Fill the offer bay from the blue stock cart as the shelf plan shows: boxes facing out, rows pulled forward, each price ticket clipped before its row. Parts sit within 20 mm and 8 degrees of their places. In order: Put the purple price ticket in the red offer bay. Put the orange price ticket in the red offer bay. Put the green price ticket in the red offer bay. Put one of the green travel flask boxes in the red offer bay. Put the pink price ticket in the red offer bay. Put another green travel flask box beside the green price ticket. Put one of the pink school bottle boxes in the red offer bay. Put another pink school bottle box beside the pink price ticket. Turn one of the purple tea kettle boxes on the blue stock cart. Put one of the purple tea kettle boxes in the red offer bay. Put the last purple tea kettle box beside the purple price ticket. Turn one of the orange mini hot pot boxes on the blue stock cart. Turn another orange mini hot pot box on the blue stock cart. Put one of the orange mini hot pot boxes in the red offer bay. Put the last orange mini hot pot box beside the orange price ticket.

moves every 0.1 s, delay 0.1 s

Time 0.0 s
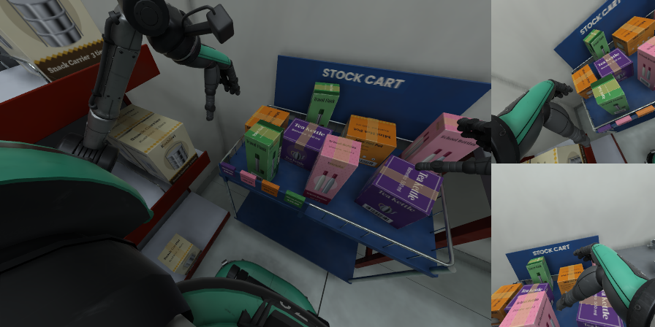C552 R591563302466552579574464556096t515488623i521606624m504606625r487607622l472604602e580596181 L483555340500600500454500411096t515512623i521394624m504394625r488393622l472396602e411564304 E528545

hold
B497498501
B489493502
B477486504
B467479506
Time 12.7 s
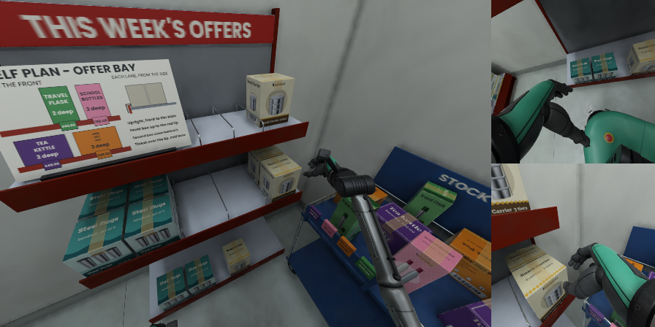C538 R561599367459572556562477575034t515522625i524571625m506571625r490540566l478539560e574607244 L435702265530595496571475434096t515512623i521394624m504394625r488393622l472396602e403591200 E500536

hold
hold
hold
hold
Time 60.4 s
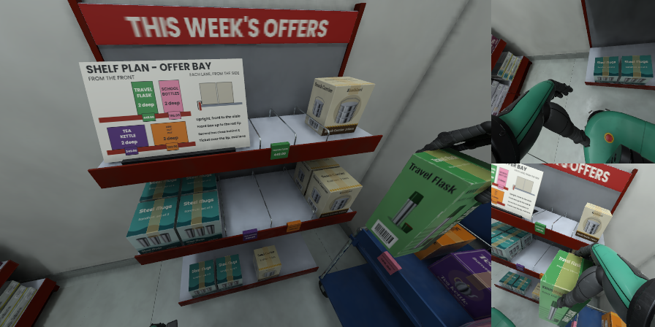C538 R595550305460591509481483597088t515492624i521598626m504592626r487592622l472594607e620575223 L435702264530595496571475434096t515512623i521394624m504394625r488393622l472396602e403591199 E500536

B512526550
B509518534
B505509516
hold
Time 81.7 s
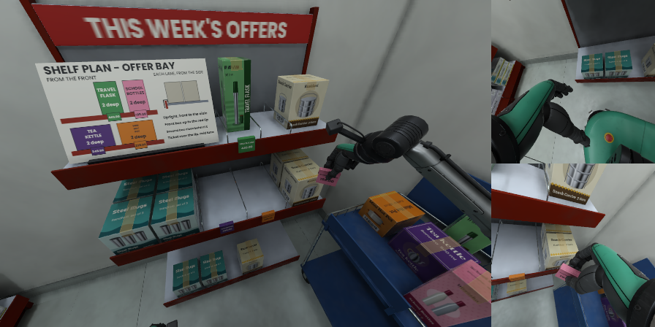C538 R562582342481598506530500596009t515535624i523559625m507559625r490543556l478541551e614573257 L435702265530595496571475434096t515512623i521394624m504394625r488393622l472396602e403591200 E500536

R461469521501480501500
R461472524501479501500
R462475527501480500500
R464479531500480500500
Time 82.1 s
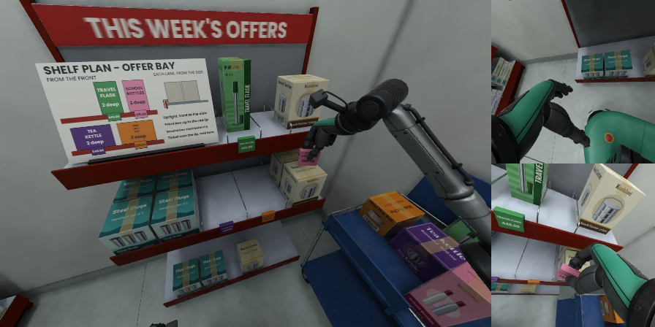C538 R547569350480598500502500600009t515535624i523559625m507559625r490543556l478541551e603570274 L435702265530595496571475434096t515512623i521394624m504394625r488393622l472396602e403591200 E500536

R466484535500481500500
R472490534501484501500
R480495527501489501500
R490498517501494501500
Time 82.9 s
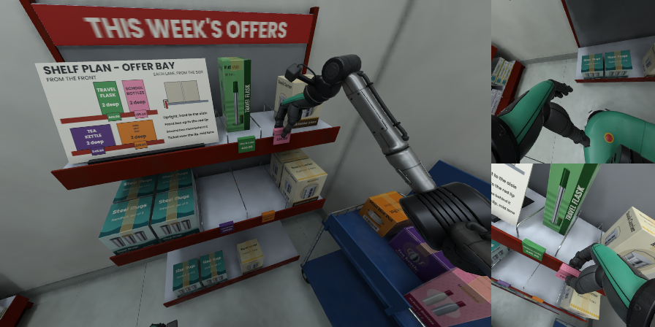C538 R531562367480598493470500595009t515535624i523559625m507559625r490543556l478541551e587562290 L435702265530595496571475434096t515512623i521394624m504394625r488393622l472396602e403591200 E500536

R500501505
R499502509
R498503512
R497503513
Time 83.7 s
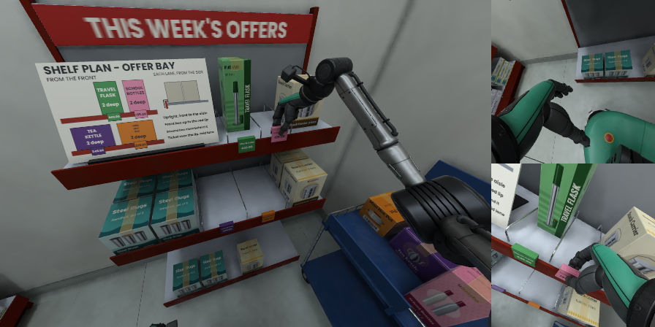C538 R530563374480598493470500595009t515535624i523559625m507559625r490543556l478541551e583560292 L435702265530595496571475434096t515512623i521394624m504394625r488393622l472396602e403591200 E500536

R500506502
R500508501
R500509501
R500510501
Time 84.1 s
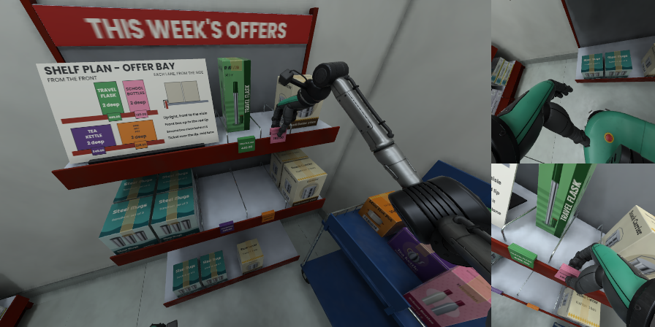C538 R529565376480598494471500596009t515535624i523559625m507559625r490543556l478541551e582561292 L435702265530595497571475434096t515512623i521394624m504394625r488393622l472396602e403591200 E500536

R500510501
R500509501
R500506501
hold
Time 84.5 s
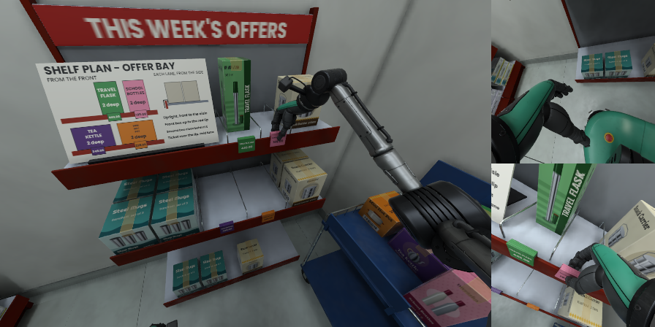C538 R530569375480598494471500596009t515534624i523558625m507558625r490543556l478541551e583563291 L435702265530595496571475434096t515512623i521394624m504394625r488393622l472396602e403591200 E500536

hold
R500500501
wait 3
Rt501518494i499493498m499491496
Rt500508498i500497499m500496499
Rt500499500i500501500m500501500
Rt500499500i500501500
Rt500499500i500502500m500502500
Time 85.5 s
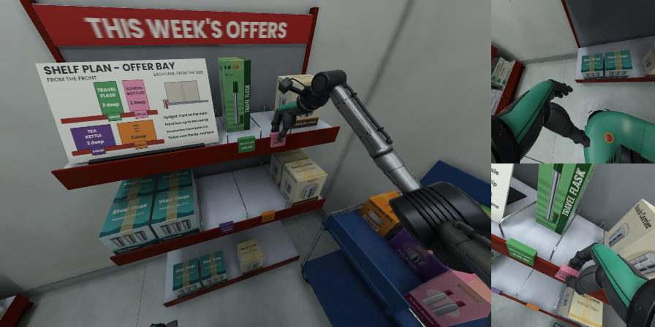C538 R530569375480598494471499596012t515532625i523559625m507559625r490543556l478541551e583563291 L435702265530595496571475434096t515512623i521394624m504394625r488393622l472396602e403591200 E500536

Rt500499500i500503500m500503500
Rt500496499i500505500m500505500r500500501
Rt500493499i500506500m500507500r500497503l500499501
Rr500498506l501498505
Rt500497500i500503500r500499504l500499504
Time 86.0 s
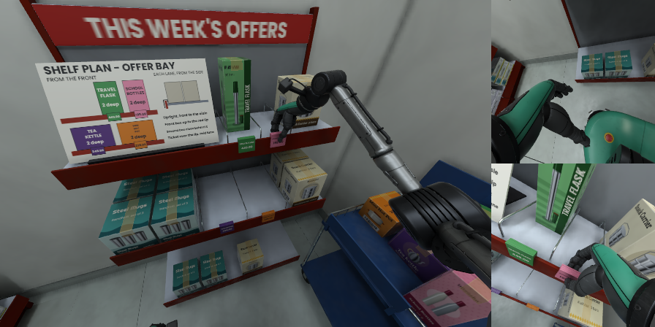C538 R530569375480598494471500596021t515528624i523564625m507564625r490542557l478541551e583563291 L435702265530595496571475434096t515512623i521394624m504394625r488393622l472396602e403591200 E500536

Rr500500503l501499506
R500493499r500500502
R501484497r500500502l501499504
R502475492r500500502l500500502
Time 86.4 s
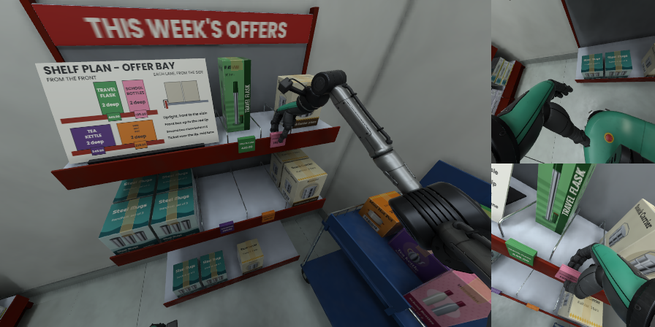C538 R530569375480598494471500596027t515525624i523567625m507568625r490540562l479539557e583563291 L435702265530595496571475434096t515512623i521394624m504394625r488393622l472396602e403591200 E500536

R505470486r500500502
R510469476500504501500r500500502
R516471468499509502500r500500502
R523479468499514503500
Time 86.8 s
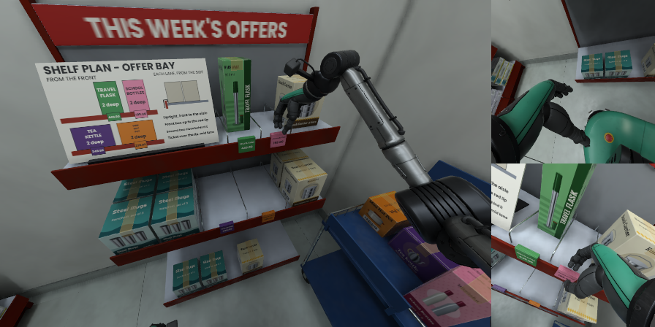C538 R532558370479598495473499596027t515525624i523567625m507568625r490540564l478539559e586560291 L435702265530595496571475434096t515512623i521394624m504394625r488393622l472396602e403591200 E500536

R529488473500517505500
R535498479500519505500
R539504484500519505500
R542509489500519505500
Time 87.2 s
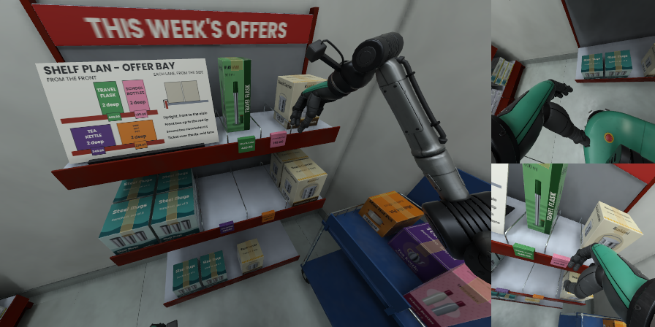C538 R542552359473596501495497600027t515525624i523567625m507568625r490540566l478539559e595563284 L435702265530595496571475434096t515512623i521394624m504394625r488393622l472396602e403591200 E500536

R545513492501519505500
R547517494501519505500
R547520496502519505500
R548522498502520504500
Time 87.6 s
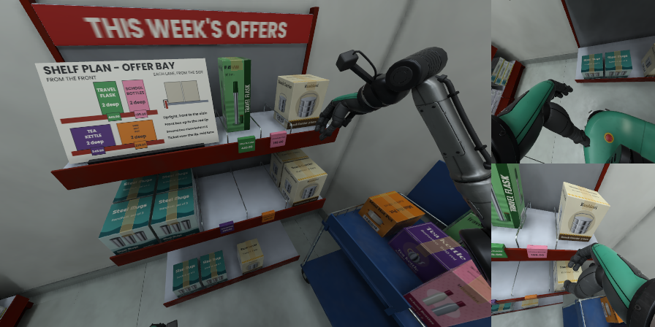C538 R559557355468594510521496598027t515525624i523567625m507568625r490540566l478539559e605568273 L435702265530595496571475434096t515512623i521394624m504394625r488393622l472396602e403591200 E500536

R548523498502520504500
R549525499503519504500e518506465
R549527499503519503500
R549528499503519503500
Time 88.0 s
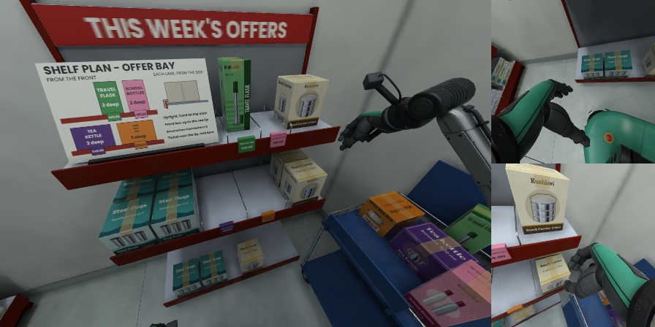C538 R578566355466591523546495588027t515525624i523567625m507568625r490540566l478539559e613572259 L435702265530595496571475434096t515512623i521394624m504394625r488393622l472396602e403591200 E500536

R549528499504520503500
R548529499504520502500
R547530499504520502500
R546530498504520502500
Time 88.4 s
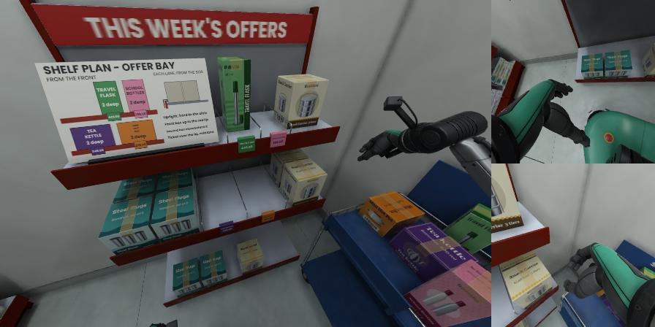C538 R597576355470588536568493573027t515525624i523567625m507568625r490540566l478539559e617575247 L435702265530595496571475434096t515512623i521394624m504394625r488393622l472396602e403591200 E500536

R545531497504520502500
R543530496505520501500
R542530495505519501500
R540529493505519501500
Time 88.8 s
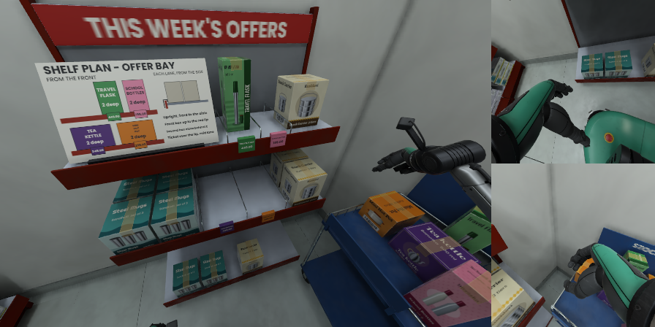C538 R616588355479585548585492551027t515525624i523567625m507568625r490540566l478539559e615581239 L435702265530595496571475434096t515512623i521394624m504394625r488393622l472396602e403591200 E500536

R538528490505520501500e491513489
R534527487504520500500
R530524486505519499500
R523520486504516500500
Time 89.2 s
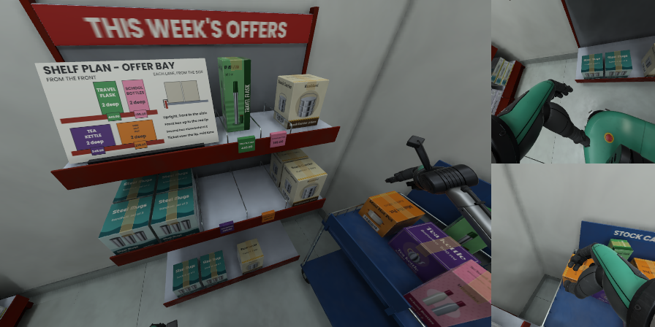C538 R632599352492581558596490527027t515525624i523567625m507568625r490540566l478539559e611586234 L435702265530595496571475434096t515512623i521394624m504394625r488393622l472396602e403591200 E500536

R516514489503512500500
R509507494501507500500
hold
hold
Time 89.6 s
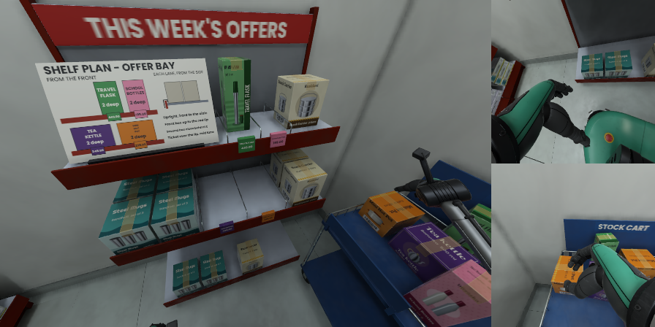C538 R640605347502578562599489509027t515525624i523567625m507568625r490540566l478539559e608590232 L435702265530595496571475434096t515512623i521394624m504394625r488393622l472396602e403591200 E500536

R500500500
hold
B502498500
B509490500
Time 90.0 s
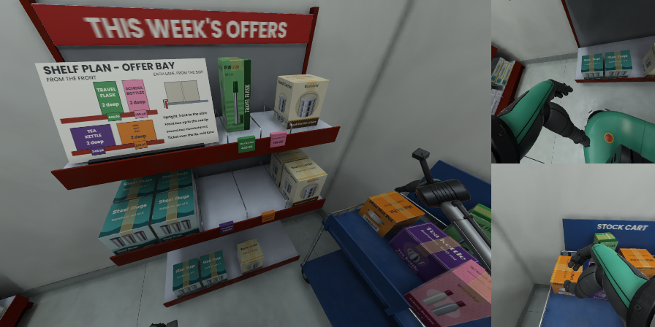C538 R640605347503578562599489509027t515525624i523567625m507568625r490540566l478539559e608590232 L435702265530595496571475434096t515512623i521394624m504394625r488393622l472396602e403591200 E500536

B519477499
R503503503500500500500 B528466498
B531461498
B530463499
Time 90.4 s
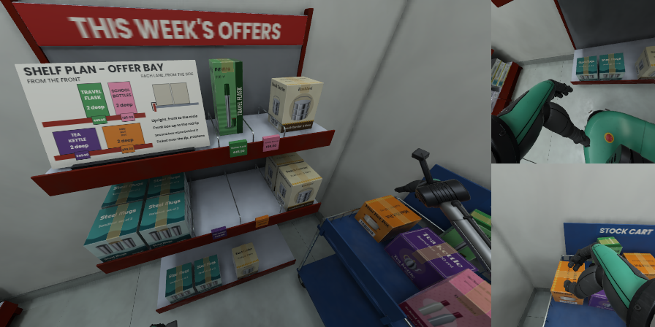C538 R640604348503578562599489509027t515525624i523567625m507568625r490540566l478539559e607590231 L436702265530595497571475434096t515512623i521394624m504394625r488393622l472396602e402591199 E500536

B523471499
B513484499
hold
hold
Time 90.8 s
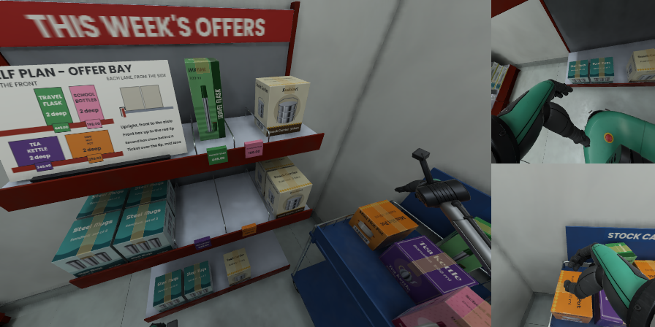C539 R639606347503578562599490509027t515525624i523567625m507568625r490540566l478539559e606590230 L434702264529596496571475434096t515512623i521394624m504394625r488393622l472396602e401591198 E500536

hold
hold
hold
hold
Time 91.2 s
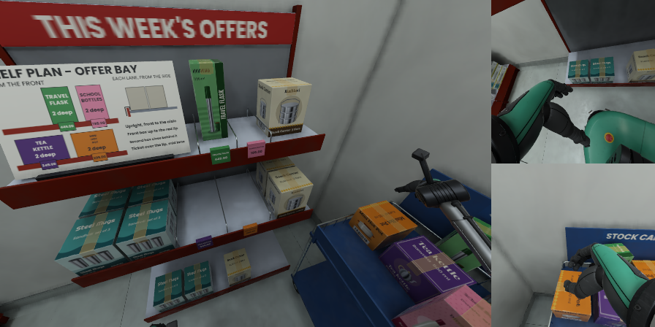C538 R640605347503578562599489509027t515525624i523567625m507568625r490540566l478539559e608590232 L435702265530595496571475434096t515512623i521394624m504394625r488393622l472396602e403591200 E500536

hold
hold
R506499493501505500500
R515500487502510499500
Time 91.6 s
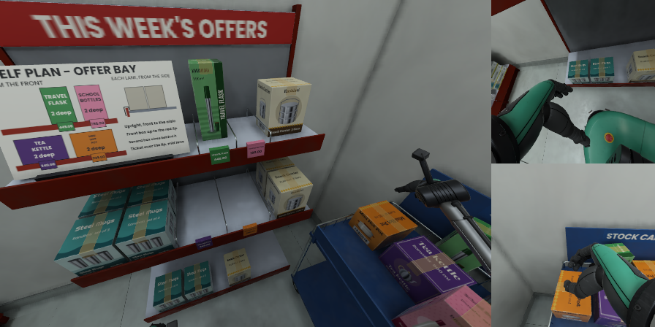C538 R640605347503578562599489509027t515525624i523567625m507568625r490540566l478539559e608590232 L435702265530595496571475434096t515512623i521394624m504394625r488393622l472396602e404591200 E500536

R523501480504514499500
R527499475505517498500
R527498471505519498500
R526496470504519498500e495505492
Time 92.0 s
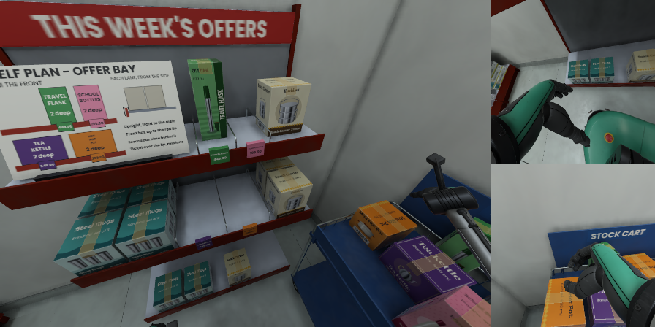C538 R649605339517574565598488488027t515525624i523567625m507568625r490540566l478539559e605593229 L435702265530595496571475434096t515512623i521394624m504394625r488393622l472396602e403591200 E500536

R525496470504519498500e495504493
R525496470504519497500e495504495
R524497471504520497500e494505497
R523498471504520497500
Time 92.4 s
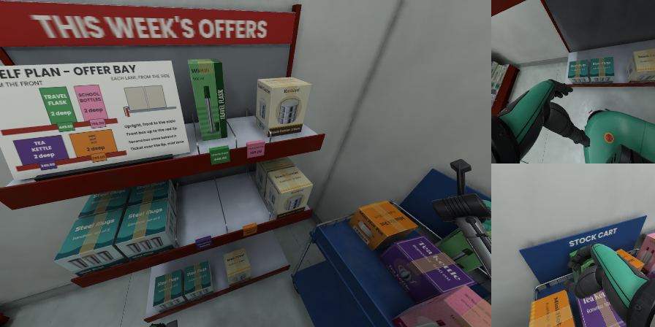C538 R660603327536570562592486462027t515525624i523567625m507568625r490540566l478539559e603595226 L435702265530595496571475434096t515512623i521394624m504394625r488393622l472396602e403591200 E500536

R522499474503519496500
R520501476503519496500
R519503480503519496500
R518505483503520496500
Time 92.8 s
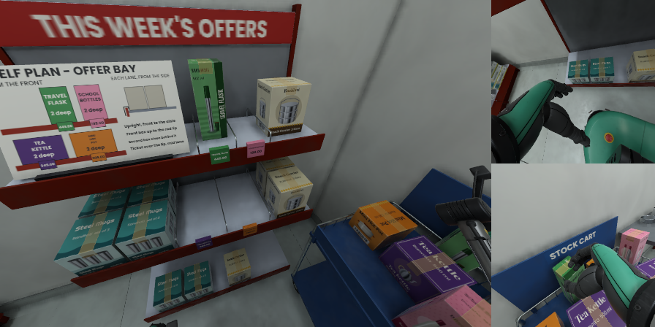C538 R670602316555564553578485439027t515525624i523567625m507568625r490540566l478539559e600597226 L435702265530595496571475434096t515512623i521394624m504394625r488393622l472396602e403591200 E500536

R517509488502519496500e499500518
R516513492502519495500e499499522
R514516498502518495500e498498527
R511518502502517496500
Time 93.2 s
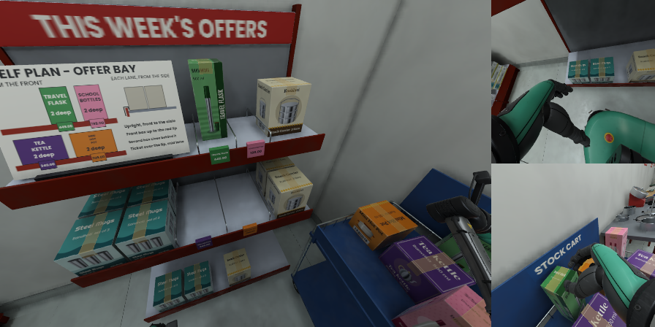C538 R677606311571559539558483420027t515525624i523567625m507568625r490540566l478539559e599597233 L435702265530595496571475434096t515512623i521394624m504394625r488393622l472396602e403591200 E500536

R508514504501513497500
R505510503501509498500
hold
R501501500
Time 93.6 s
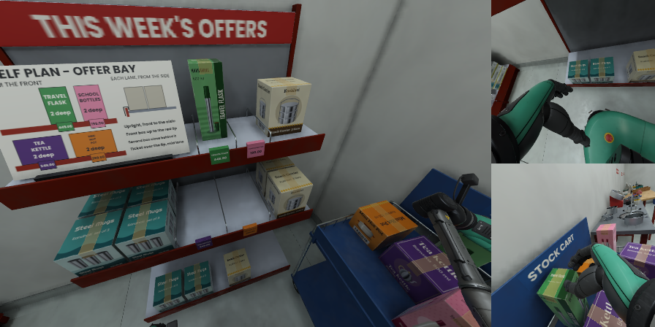C538 R681612311579555528543483411027t515525624i523567625m507568625r490540566l478539559e598596243 L435702265530595496571475434096t515512623i521394624m504394625r488393622l472396602e403591199 E500536

R500500500
hold
hold
Rt500499501i501504501m499501501
Rt500485502i501520500m500511501r500500506l500500502
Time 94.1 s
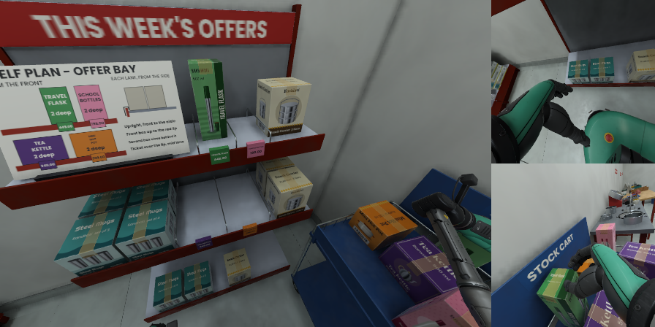C538 R681612311579555528543483411027t515525624i523567625m507568625r490540566l478539559e598596244 L435702265530595496571475434096t515512623i521394624m504394625r488393622l472396602e403591200 E500536

Rt500462498i500542494m499530499r498507527l501498514
Rt500448487i498550487m499546492r495544548l497519540
Rt500454481i497541483m498548484r498577538l493562539
Rt499473483i498523487r500577513l490582512
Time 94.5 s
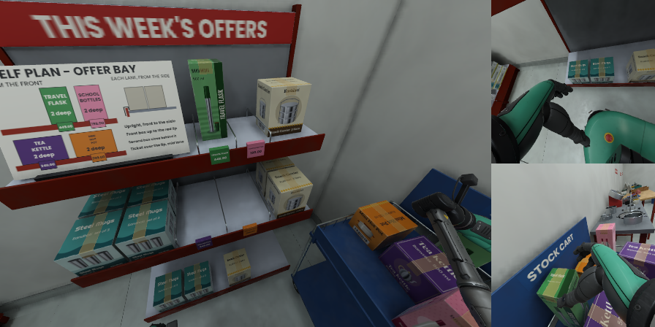C538 R681612311579555528543483411096t515482620i523614618m506605622r490561607l478544589e598596244 L435702265530595496571475434096t515512623i521394624m504394625r488393622l472396602e403591200 E500536

Rt500490491i499510492r499547493l490566487
Rt500497496m499507495r500518492l499528483
Rr499510494l501509491
R504502499t500504504i500494505m500494505r499497504l504492508
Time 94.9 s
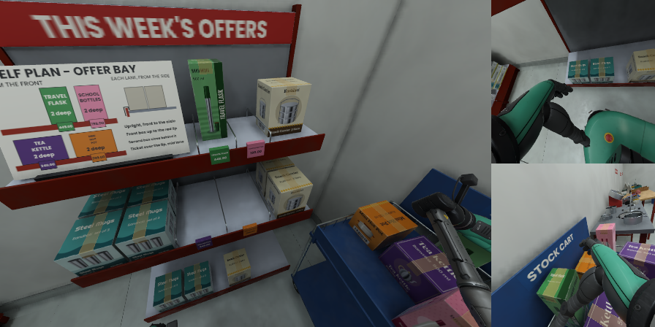C538 R681612311579555528543483411096t515464606i521629607m504629609r488625608l469620589e598596244 L435702265530595496571475434096t515512623i521394624m504394625r488393622l472396602e403591200 E500536

R512508498500498499500t500511509i500489510m500488510r500491508l502490509
R517514499499497499500t500511509r500489509
R517519501499497500500t500510507i500489508m500489508r500490507
R514521505t500506504i500493504m500495503r500495503
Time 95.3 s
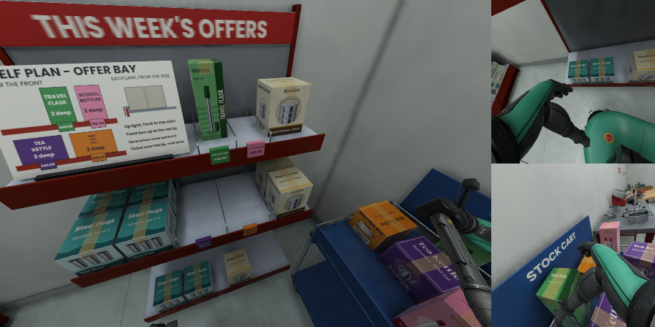C538 R686616311578555529545482413096t515474615i521619616m504618618r488618615l472611598e599596244 L435702265530595496571475434096t515512623i521394624m504394625r488393622l472396602e403591200 E500536

R512522506t500504503i500494504m500495503r500496503
R510520506t500504502
R509518505t500500501i500499501r500499501
R508515505t500503500i500494502m500497501
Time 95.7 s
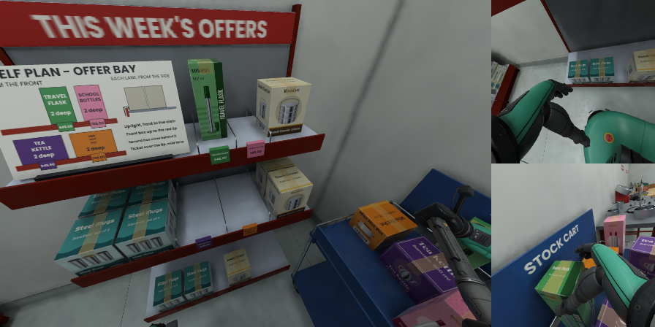C538 R691624313578555530546482413096t515481619i521613621m504613622r488613618l472610598e599594248 L435702265530595496571475434096t515512623i521394624m504394625r488393622l472396602e403591200 E500536

R506513504t500499499i500499500m499500500
R504508502t500501501m500501500
R502504501m500501500
hold
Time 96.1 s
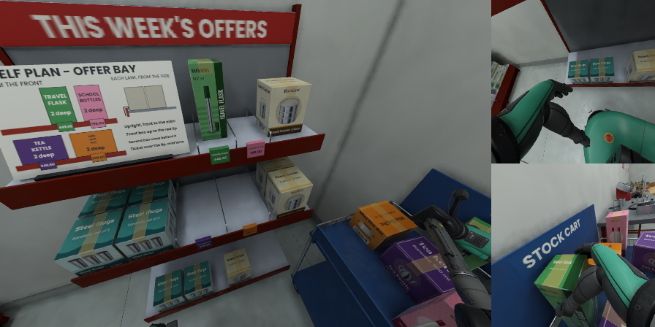C538 R693629314578555530546482413096t515480619i521611621m504612622r488613618l472610598e599592253 L435702265530595496571475434096t515512623i521394624m504394625r488393622l472396602e403591200 E500536

R500500500t501502501
Rt501502500
hold
hold
R501500500t500501500
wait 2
R501500501
Rt500499500
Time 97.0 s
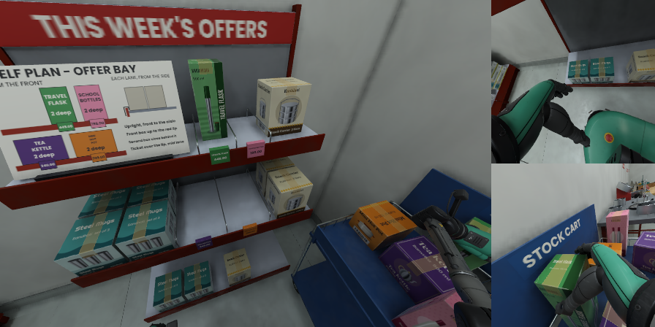C538 R693629315578555530546482413096t515483620i521611621m504612622r488613618l472610598e599592253 L435702265530595496571475434096t515512623i521394624m504394625r488393622l472396602e403591200 E500536

hold
Rt500498499i500499501m500497501r500497502l500498501
Ri500497503m500495503r500495503l500496503
Ri500496503m500495503r500494503l500496503
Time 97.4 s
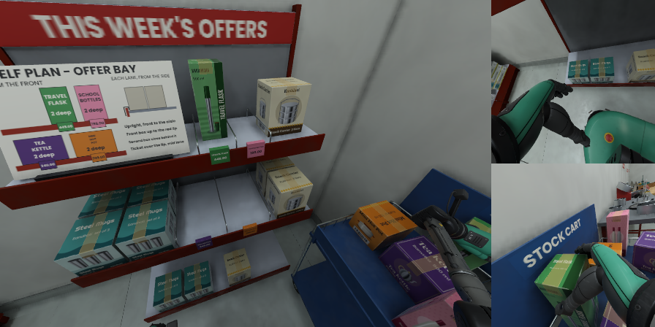C538 R693629315578555530546482413096t515481619i521611621m504611623r488612619l472609599e599592254 L435702265530595496571475434096t515512623i521394624m504394625r488393622l472396602e403591200 E500536

Ri500494503m500495502r500494502l500496503
Ri500493503m500494501r500494501l500495503
Ri500498501m500495500r500495500l500495503
R500500500m500495500r500496500l500497502
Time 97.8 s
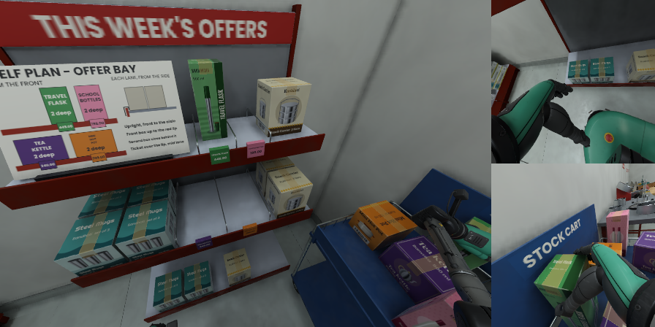C538 R693629315578555530546482413096t515480619i521606624m504604625r488604622l472603603e599592254 L435702265530595496571475434096t515512623i521394624m504394625r488393622l472396602e403591200 E500536

Rm500496500r500496500
Rm500495500r500496500l500498501
Rm500495500r500496500l500496502
Rm500495500r500496500
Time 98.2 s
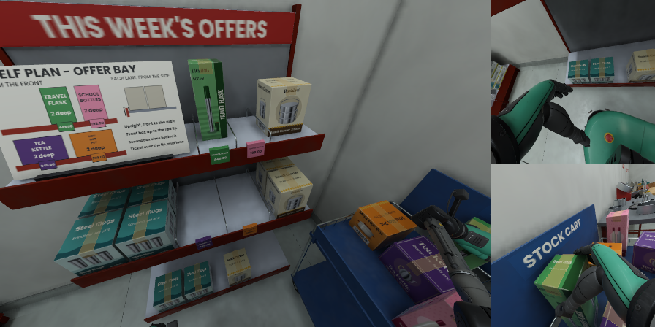C538 R693629315578555530546482413096t515480618i522607624m504598625r488599622l472600604e599592254 L435702265530595496571475434096t515512623i521394624m504394625r488393622l472396602e403591200 E500536

Rt500500501m500495500r500496500
Rt500500501m500495500r500496500l500498501
Rt500501500m500495500r500496500
Rt500513504i499492503m500497500r500501500
Rt500527506i499485504m500494500
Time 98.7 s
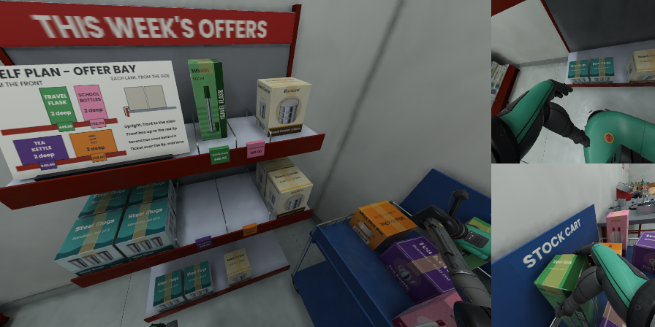C538 R693629315578555530546482413096t515479619i522607624m504593625r488593622l472597606e599592254 L435702265530595496571475434096t515512623i521394624m504394625r488393622l472396602e403591200 E500536

Rt500537506i499479505m500490500
Rt501530504i499480504m500488499
Rt502526503i499477504m500484498r500497500l500497501
hold
hold
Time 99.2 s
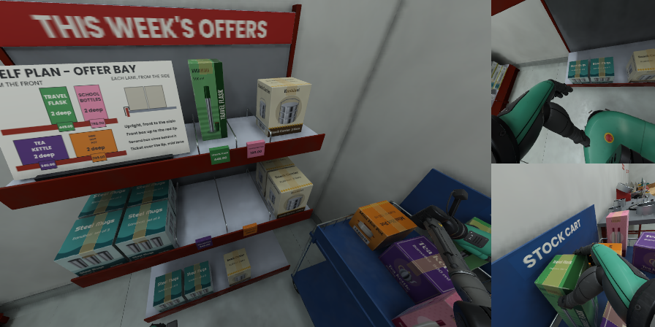C538 R693629315578555529546481413088t514494623i522602626m504592626r488594622l472594607e599592254 L435702265530595496571475434096t515512623i521394624m504394625r488393622l472396602e403591200 E500536

R501492500
R501483500
R500474501
R498469502501499500500t504526502i497485502m502484498
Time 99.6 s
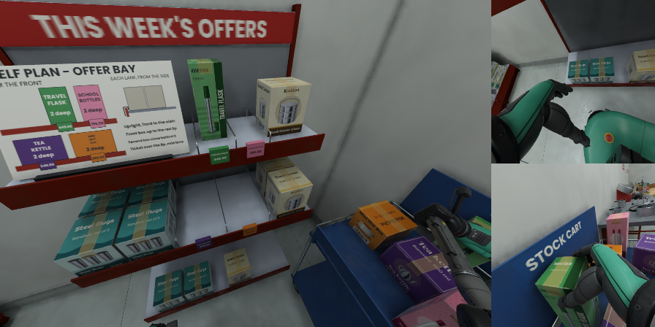C538 R693625315578555530546482413086t513493623i522597627m503592625r488592622l472593607e599592253 L435702265530595496571475434096t515512623i521394624m504394625r488393622l472396602e403591199 E500536

R494460506501496500500e507500486
R490451510501492500500
R486446513500489500500
R485444513500488499500
